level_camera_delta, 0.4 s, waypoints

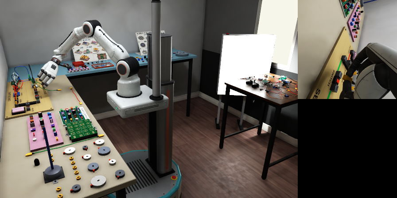R -778 586 1641, -62 75 -22, 32 -1 -95, 1, tips 24 51 154, 26 82 155, 9 64 89, -14 61 79, -31 59 72. Base. Camera 1516, -1 39 92, 100 2 0

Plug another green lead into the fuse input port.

R554519452511484474499t504515493i503486493m500500500r500500500l501499500 B500500500
